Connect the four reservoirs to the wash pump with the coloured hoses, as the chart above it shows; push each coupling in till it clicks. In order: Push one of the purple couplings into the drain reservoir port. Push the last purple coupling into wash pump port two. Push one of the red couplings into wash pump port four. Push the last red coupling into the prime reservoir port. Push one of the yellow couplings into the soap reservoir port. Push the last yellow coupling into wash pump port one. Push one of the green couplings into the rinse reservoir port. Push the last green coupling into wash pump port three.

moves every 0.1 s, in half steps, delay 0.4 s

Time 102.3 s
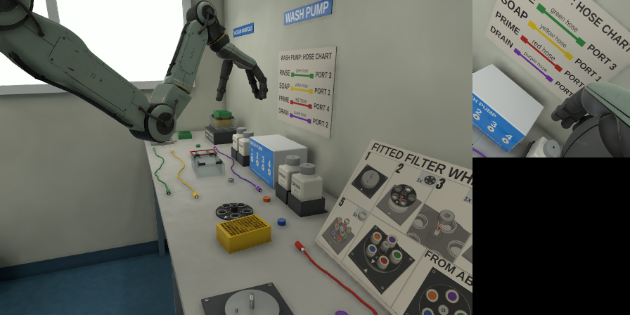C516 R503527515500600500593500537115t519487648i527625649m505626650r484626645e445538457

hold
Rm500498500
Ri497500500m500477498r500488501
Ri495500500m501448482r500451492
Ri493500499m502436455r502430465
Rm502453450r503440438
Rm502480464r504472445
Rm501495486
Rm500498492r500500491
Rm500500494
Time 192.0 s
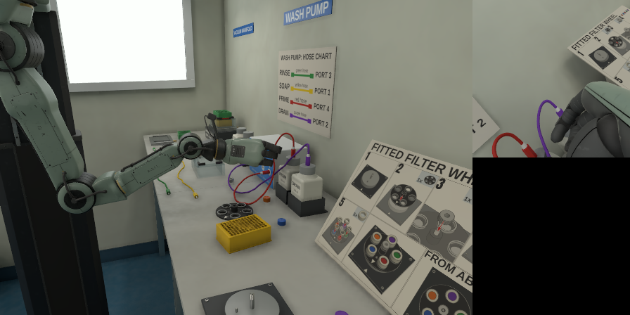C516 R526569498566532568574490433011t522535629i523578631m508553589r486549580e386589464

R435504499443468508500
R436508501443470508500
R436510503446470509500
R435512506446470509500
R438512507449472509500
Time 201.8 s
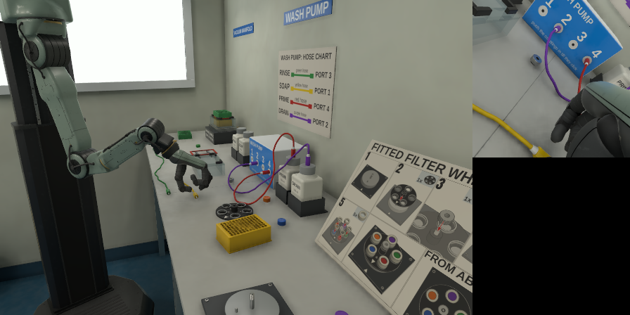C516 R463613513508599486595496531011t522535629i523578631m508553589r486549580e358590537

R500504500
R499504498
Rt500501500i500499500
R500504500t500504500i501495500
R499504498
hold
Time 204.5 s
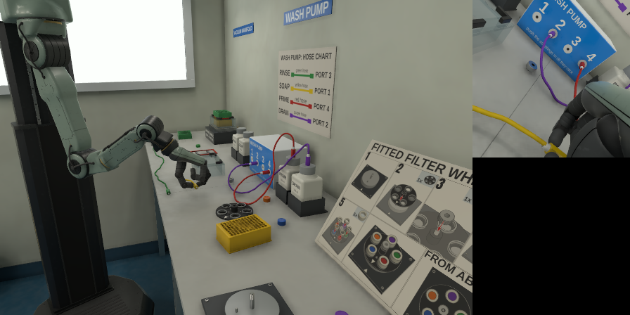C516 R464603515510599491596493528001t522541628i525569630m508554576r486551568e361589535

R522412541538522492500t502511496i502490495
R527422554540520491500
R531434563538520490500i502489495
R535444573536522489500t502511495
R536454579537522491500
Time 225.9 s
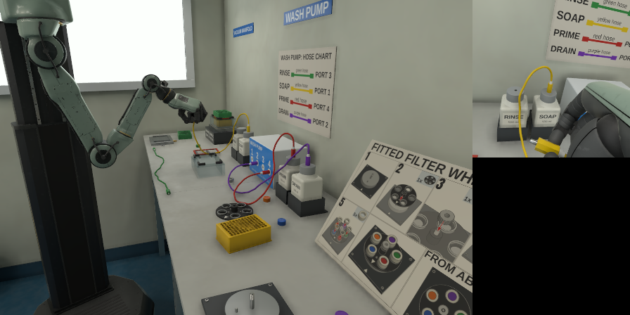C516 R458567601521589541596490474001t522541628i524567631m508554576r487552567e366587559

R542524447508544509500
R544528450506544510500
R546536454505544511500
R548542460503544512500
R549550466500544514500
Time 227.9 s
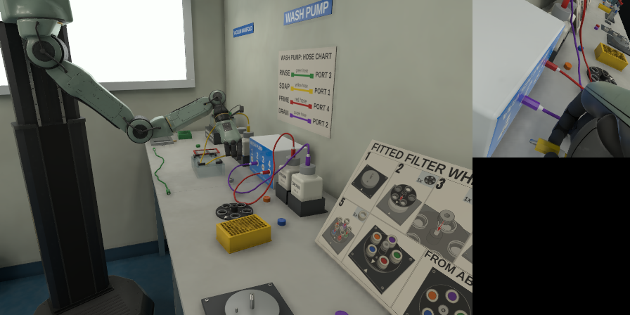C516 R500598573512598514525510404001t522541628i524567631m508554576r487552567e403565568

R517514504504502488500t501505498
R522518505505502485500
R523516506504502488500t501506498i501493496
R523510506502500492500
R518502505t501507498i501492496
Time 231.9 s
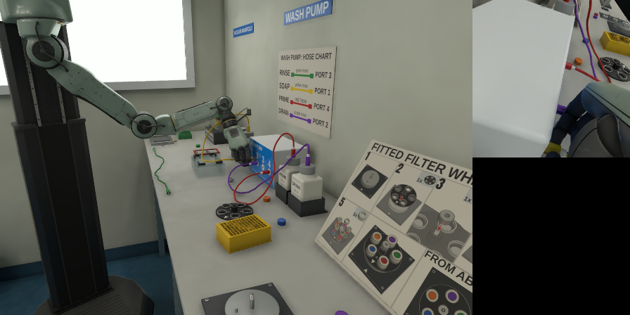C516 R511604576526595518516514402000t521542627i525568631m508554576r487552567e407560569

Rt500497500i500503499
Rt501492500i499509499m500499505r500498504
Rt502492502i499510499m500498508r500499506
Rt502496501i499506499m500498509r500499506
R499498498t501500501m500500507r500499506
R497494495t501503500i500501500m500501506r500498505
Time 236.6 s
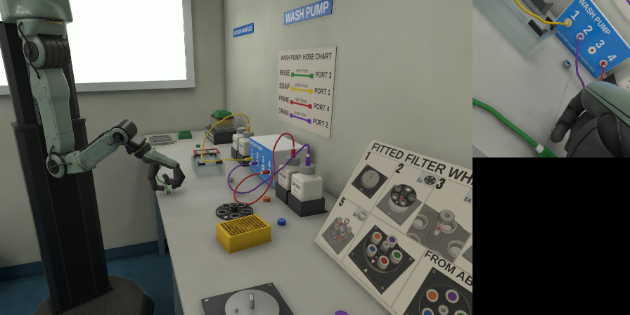C516 R437614523508599486595497531011t522535628i523578630m508553589r487548579e333592547

hold
Rt500501501i500499501
Rt500504501i500496501
hold
Ri500496500
Rt500502500i500496500
Ri500496501
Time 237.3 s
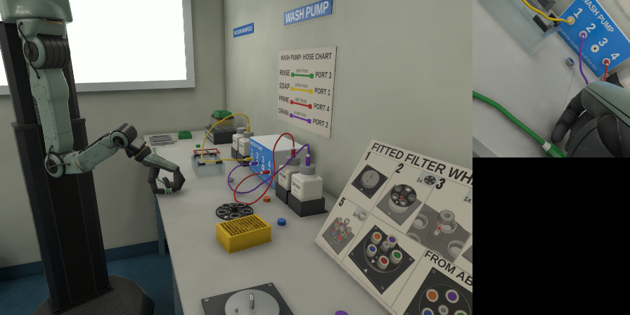C516 R437616523508599486595496531010t522535628i523577630m508553589r487548579e332592548

Rt500502500i500496501
Rt500499500i500501501
R499506498t501502499i501498499m500500499r500500499
Rt501507497i501494497m500500496r500500497
Rt502510495i502490495r500500496
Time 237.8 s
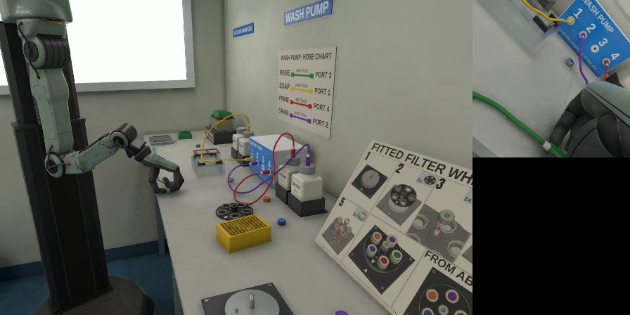C516 R437616523508599486595496531003t522540628i524571630m508553589r487548579e332592548

Rt501509496i501491496m500500496
Rt501510496i501490496m500500496r500500497
Rm500500496r500500497
Rm500500496r500500497
R499500498i502491496m500500496r500501497
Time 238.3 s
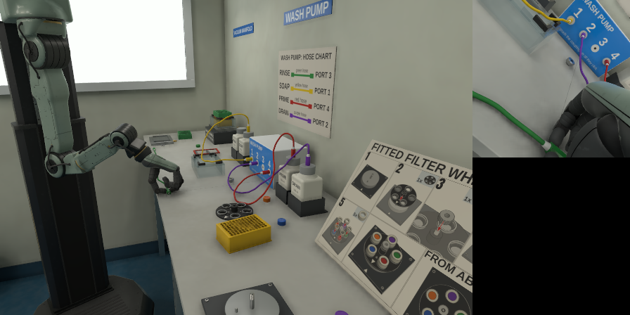C516 R437616523508599486595496531000t523541627i525569629m508553585r487548576e332592548

R500490500r500501497
R502474503m500500497r500501497
R508446512502502499500t501506497i501494497m500501497r500501497
R512424518506504498500t501503499i500497499
R519412530512508497500i500496499r500501498
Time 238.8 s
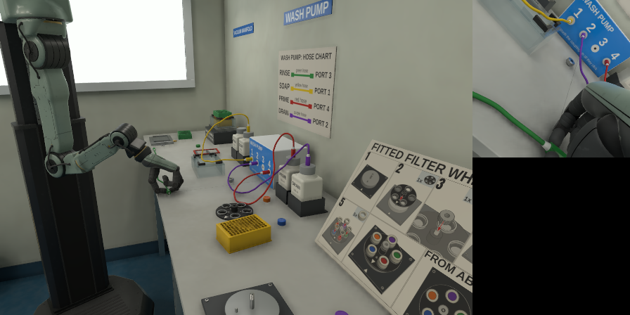C516 R437616523508599486595497531000t522542628i525569629m508553579r487549572e332592548

R525406539518512495500t501505498i500495498r500502499
R527404542525516491500t501507497i501493497
R528406544531518489500t501508497i501492496
R529408548533520488500t502509496i502491495
R530410550533520488500t502510496i502491495
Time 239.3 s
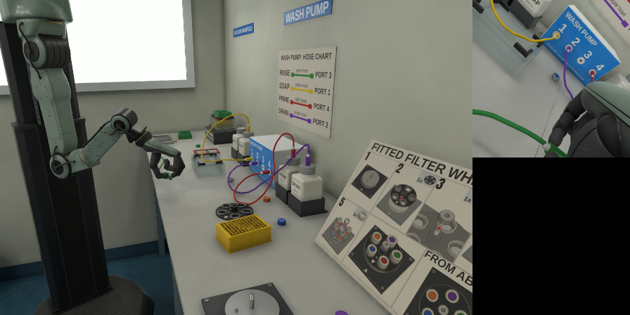C516 R440598528510599492596492525001t522541628i525569630m508554576r487550568e342592544

R534414552533520488500
R536418555533522488500t502511495i502489495
R537426562533522488500
R540434569533520488500
R542442576532520487500
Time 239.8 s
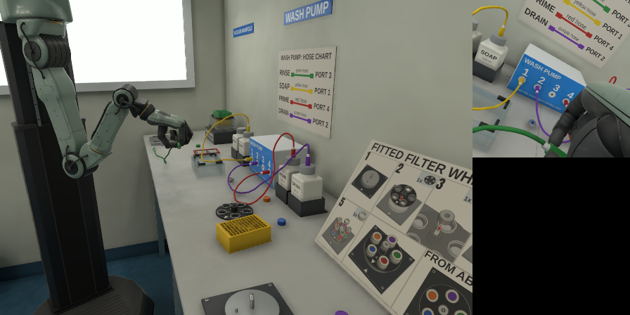C516 R448575541520597514598479506001t522541628i525568630m508554576r487552567e353591541

R544450579532520487500
R546458582533520488500
R548464586533522488500
R549470587532522487500
R548474590532520487500
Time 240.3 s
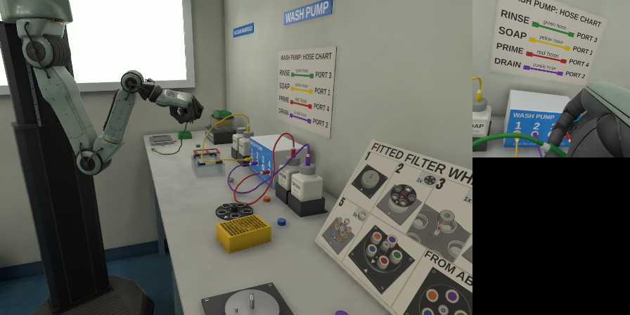C516 R461553562537585539592471476000t522541628i525568630m508554576r487552567e366588546

R548474590532520487500
R550474589532522487500
R551474591532522487500
R550476592532522487500
R550478592532522487500
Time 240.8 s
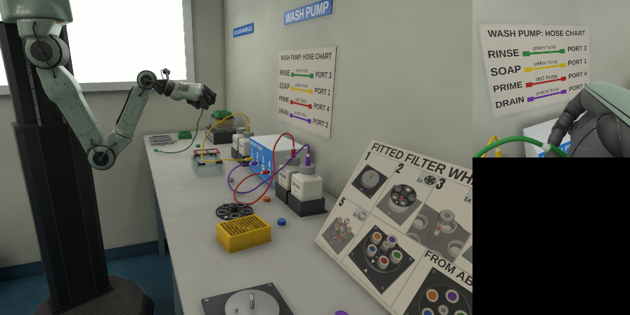C516 R474544584552568552583472452000t522542628i525568630m508554576r487552567e369587554

R550482592532522487500
R553494590533522488500
R552510585533522488500
R547534570530520488500
R538556552527518490500
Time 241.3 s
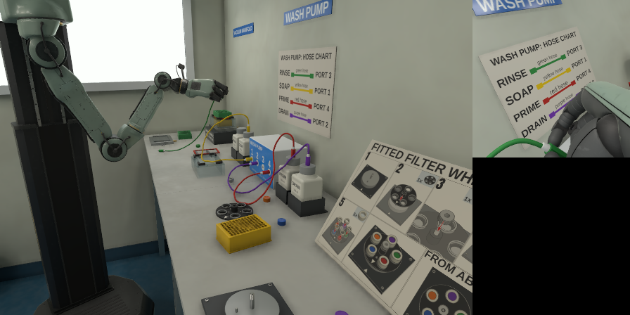C516 R488536610570544556568482429000t522542628i525568630m508554576r487552567e375582568

R531580533523516492500
R527600516517512494500
R523602506511508495500
R520592501
R514570500
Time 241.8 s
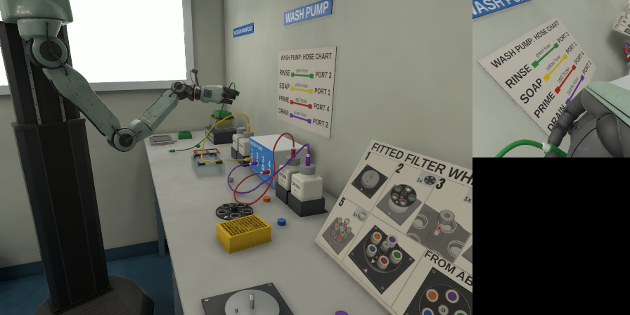C516 R503542632585518550550500414000t522542628i525568630m508554576r487552567e379576581

R509546499501500502500
R503522501
R501506497t502511496i501490495
Rt502510496i501491495
Rt501506498i500494497
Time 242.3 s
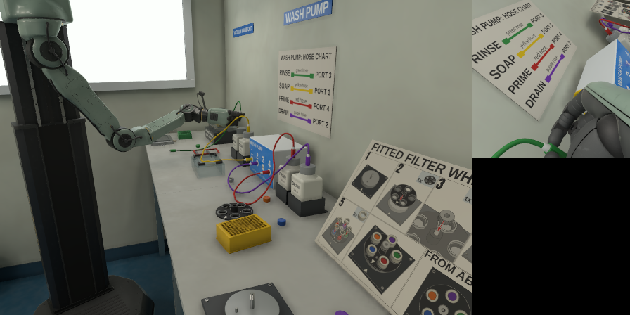C516 R509565633588512546546504411000t522542628i525568630m508554576r487552567e378577581

R500500500t501505498i501495498
hold
hold
hold
hold
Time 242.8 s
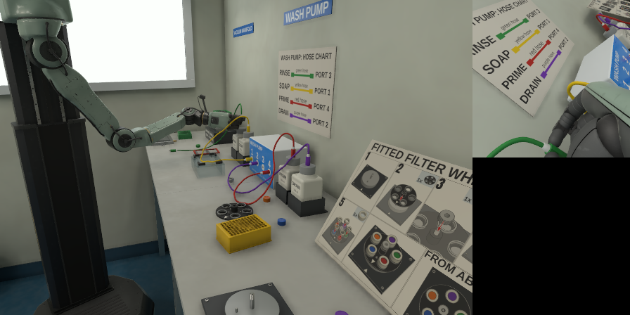C516 R509566633588512546546505411001t521541628i524568630m508554576r487552567e378577580

hold
hold
R500506500504500500500
R499514498510500501500
R501518497510500501500
R501518497507500500500
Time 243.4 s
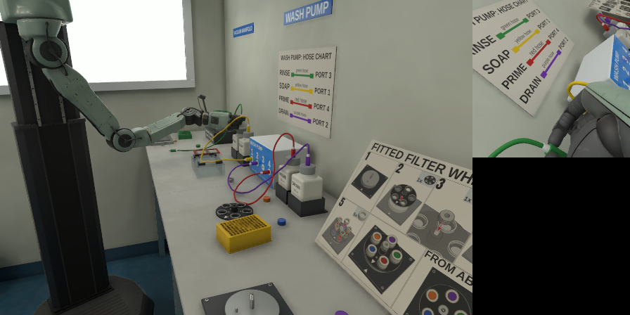C516 R509566633588512546546505411001t521541628i525569631m508554576r487552567e378577580

R499516498
R500512500
R500510500
R500510500
R500510500
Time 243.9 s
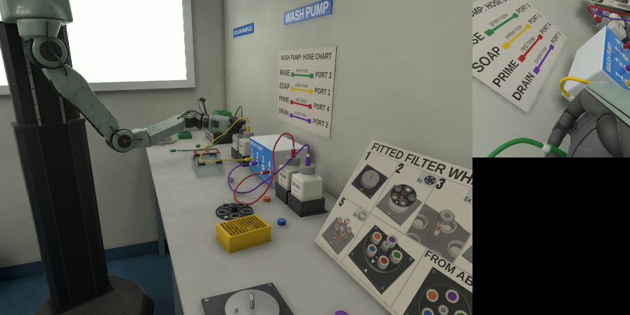C516 R509570633588509547546511412001t521541628i525569631m508554576r487552567e378577580

R500510500t501507498i501493497
Rt501508497i501492496
Rt502510496i502491495
Rt502511495i502490495
Rt502512495
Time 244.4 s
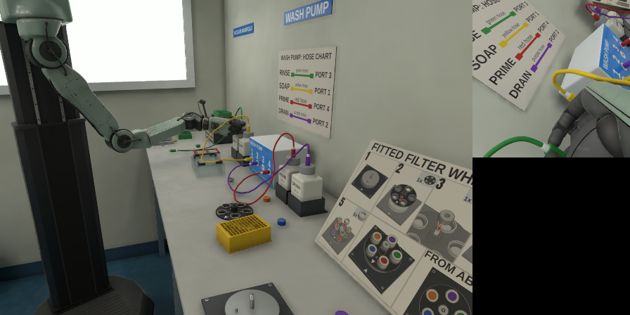C516 R509572633588509547546511412001t522541628i525569631m508554576r487552567e378577580

Rt502515493i502487492
Rt502519490i503482489
Rt503520490
Ri504481489
hold
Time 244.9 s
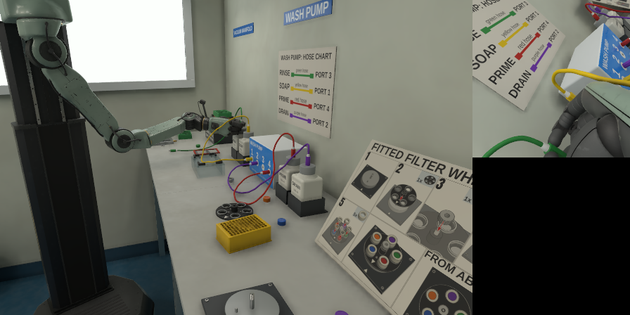C516 R509572633588509547546511412000t522542628i524568630m508554576r487552567e378578580

R501510497
R502514499
R500520500
R499526503
R498532504
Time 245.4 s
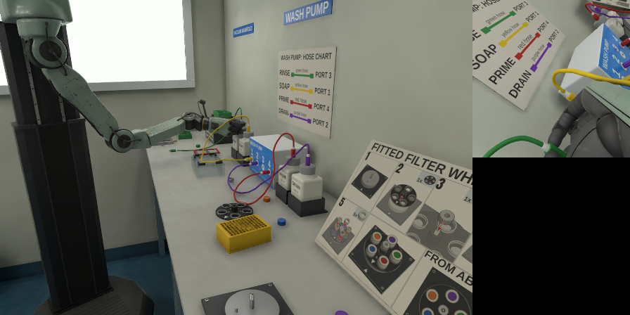C516 R509572633588509547546511412000t522542628i525568631m508554576r487552567e378577580

R499536506
hold
R499528503
hold
hold
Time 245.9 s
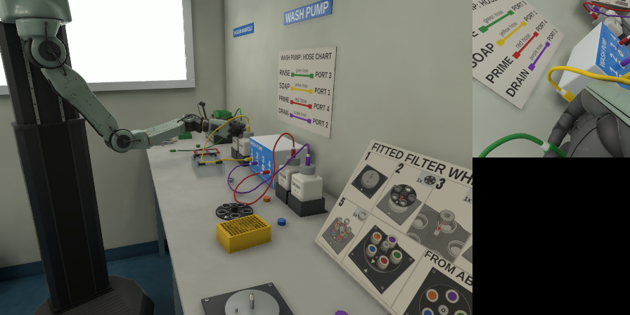C516 R509575633588508547546511412000t523542628i525568631m508554576r487552567e378577580

R499520503
R499512503
R499506503500500500500
R498500501t502515493i503485492
R498500501t501505498i501495498
Rt501500500i501500500
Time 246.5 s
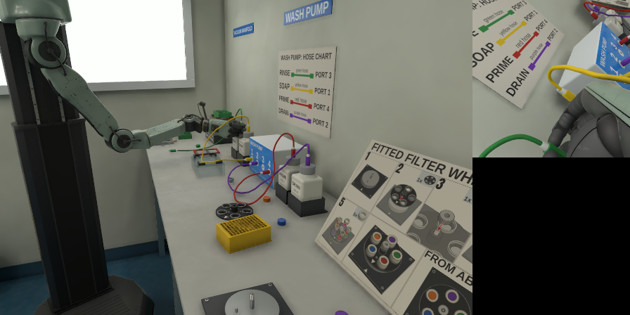C516 R509574633588509547546511412000t523542628i525568631m508554576r487552567e378577580

R500500500t501499500i500501500
hold
Rt501499499i500500499
Rt501497499i500502499
Rt501492501i499508499m500499504r500498503
Rt500492501i499509499m500499507r500497507
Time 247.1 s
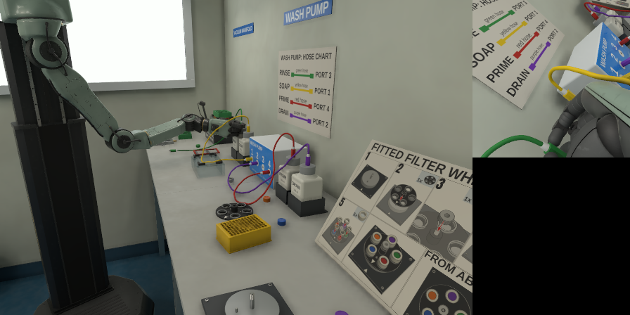C516 R509574633588509547546510412003t522540628i524570631m508554576r487552567e377578579

Rt499496501i499505500m500500507r500497508
R499500498t499501500m500500507r500499507
R493500497m500500507r500500505
R486498493i500499500m500499506r500500504
R471494485m500500504
R457492478499500498500
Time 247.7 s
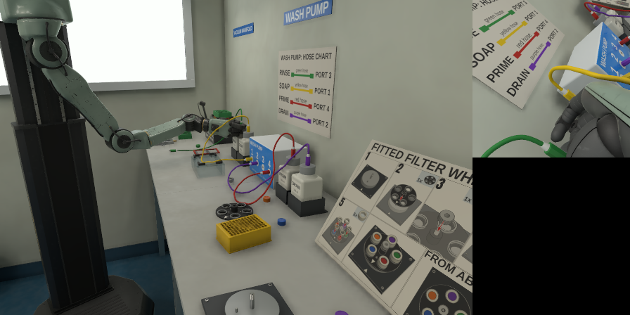C516 R509574633588509547546510412014t523533629i523579630m508553583r487549575e377578579

R443488475495494496500
R433486474491486494500
R430486476483474492500
R434488478475464490500
R445492485475464487500
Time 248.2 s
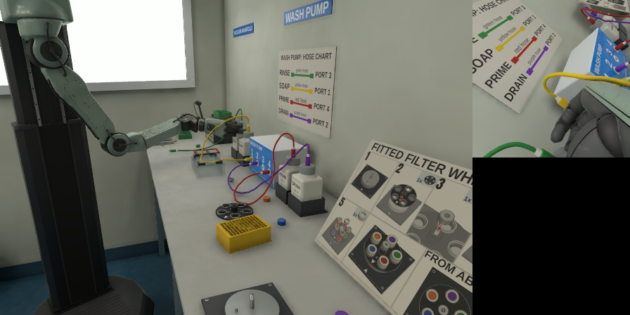C516 R501573629587509548547509412011t522535629i523578630m508553590r487549580e369583574

R456498495478466488500
R463500502478468488500
R472500504479472490500
R476502504484478494500
R477504505487480494500
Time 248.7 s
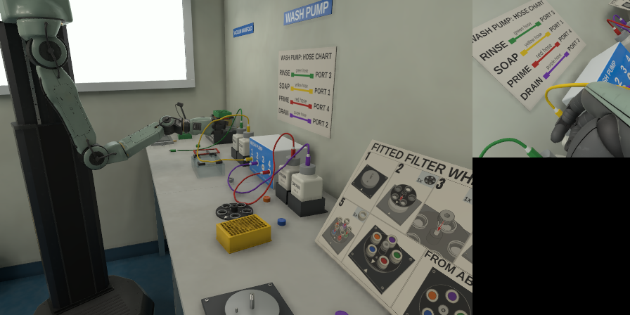C516 R484570625574513566567492426011t522535629i523578630m508553590r487549580e355590560

R480504506488480493500
R481502507487480494500
R481504507487482494500
R482504509487482494500
R482504509487480494500
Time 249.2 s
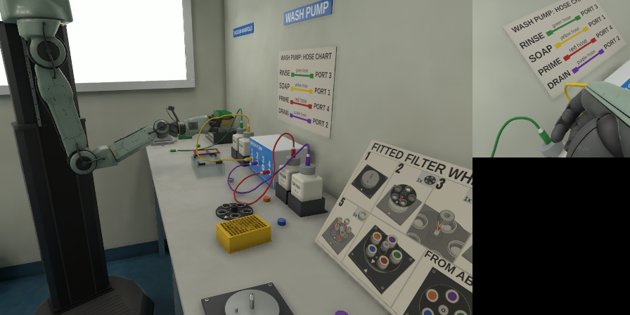C516 R475571627556522580582474449011t522535629i523578630m508553590r487549580e347592552

R482504512486480493500
R482506512486482493500
R482506512485480495500
R479506516484476494500
R477506520483474492500
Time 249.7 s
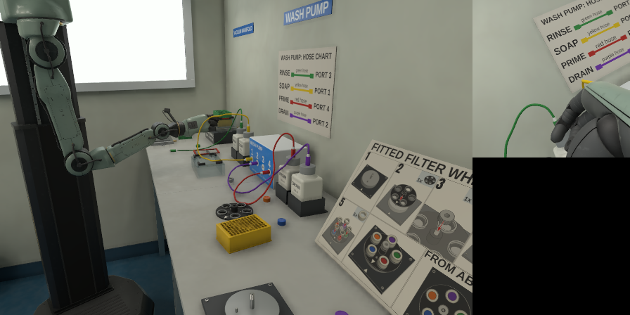C516 R470572629544529585587465467011t522535629i523578630m508553590r487549580e345592551

R475508521480472491500
R471510526476466492500
R465512534471458488500
R459514540466452484500
R458516541464448485500
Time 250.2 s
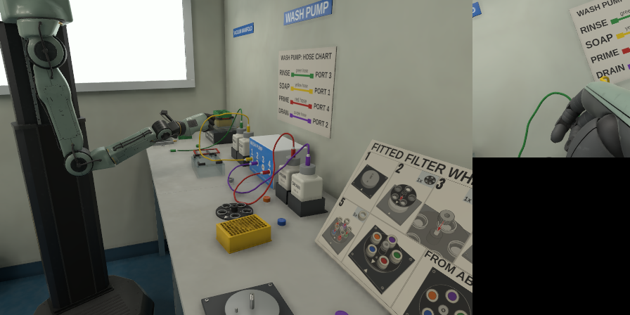C516 R463575634527541587589455494011t522535629i523578630m508553590r487549580e347592551

R459516543462448486500
R459518543461448484500
R457518544461448484500
R455520545461448487500
R457522547461450487500
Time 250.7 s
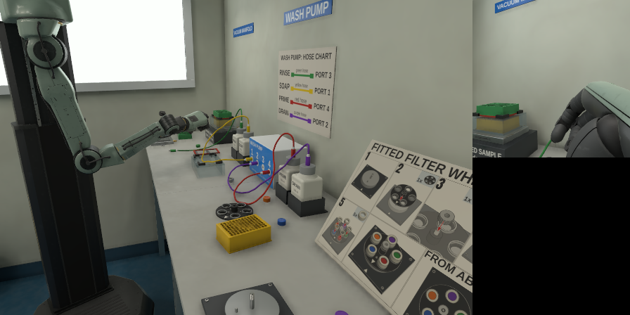C516 R451579644499564577575450544011t522535629i523578630m508553590r487549580e359589555

R457524547462450486500
R455528545462450486500
R455532545462450486500
R458536541465454487500
R462538537471462488500
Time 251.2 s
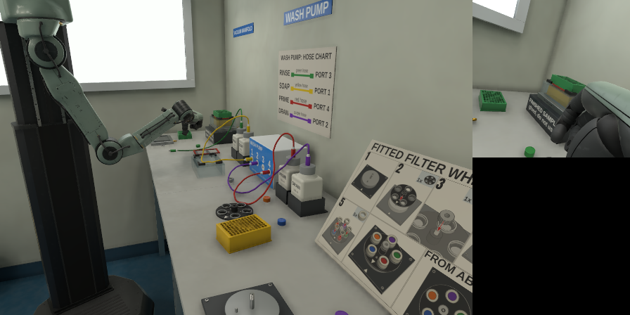C516 R438586655480588544536465587011t522535629i523578630m508553590r487549580e376582568

R469538529480472491500
R478530521490484495500
R488518510495492496500
R495506503
R498502501500500500500
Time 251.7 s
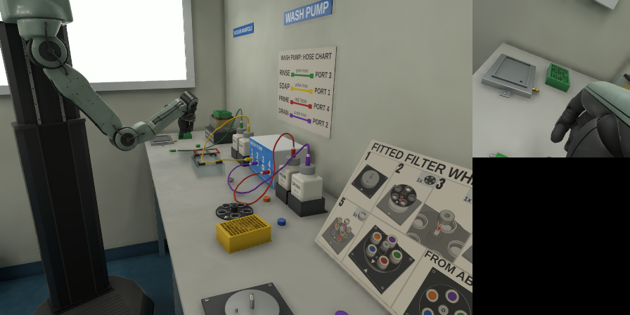C516 R427597665481598506493493599011t522535629i523578630m508553590r487549580e382574583

hold
R500500500
R499502498
R493508497
R485520495500502500500
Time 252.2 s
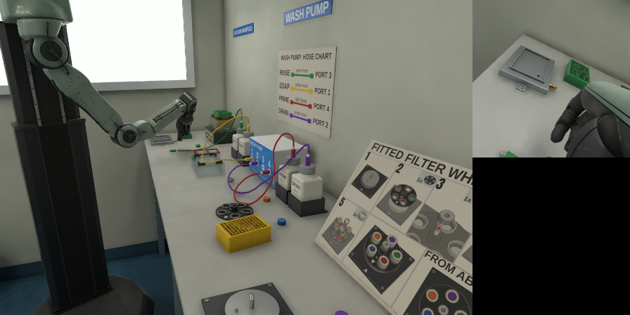C516 R425600667483598501487497599011t522535629i523578630m508553590r487549580e382574584

R480534494500504500500
R477546494500504500500
R478548495
R483546496500502500500
R492538498
